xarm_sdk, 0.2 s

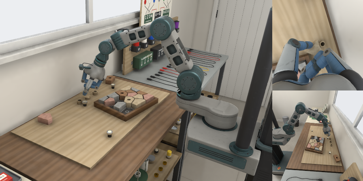R 729 110 110, 36 17 -92, 43 -90 0, 43, tips 0 -33 157, -23 0 97, 0 29 158, 15 0 130. Base. Camera -81 1128 719, 41 -81 -42, -88 -48 6
arm.set_servo_cartesian([729.0, 109.6, 110.1, -179.9, -23.8, 25.3])
arm.set_gripper_position(230)
arm.move_thumb(0.0, -33.2, 157.3)
arm.move_index(-22.8, 0.0, 97.0)
arm.move_middle(0.0, 29.2, 158.3)
arm.move_ring(14.7, 0.0, 129.6)
base.move(0.0, 0.0, 0.0)

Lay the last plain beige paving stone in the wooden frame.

arm.set_servo_cartesian([676.2, 93.4, 109.0, -180.0, -23.3, 12.3])
arm.set_gripper_position(154)
arm.move_thumb(0.0, -22.2, 153.3)
arm.move_index(-23.4, 0.0, 99.0)
arm.move_middle(0.0, 9.6, 149.8)
arm.move_ring(17.2, 0.0, 127.0)
